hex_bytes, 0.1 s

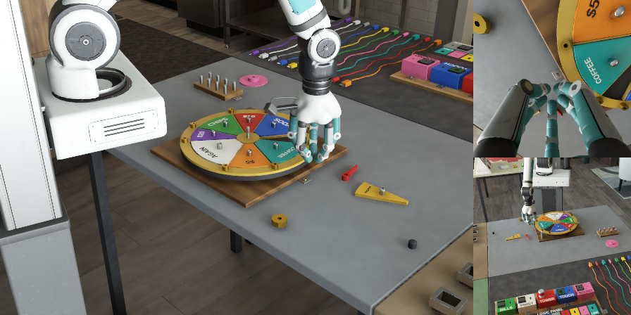R 153 648 1145, 0 100 0, 66 1 75, 19, tips 0 -18 146, 17 -5 147, 10 14 146, -10 14 147, -16 -5 147. Base. Camera 725, -1 50 87, 100 2 0

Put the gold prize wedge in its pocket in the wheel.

6B986D834800800800E10800800800800800800800800800800800800800800800800800800
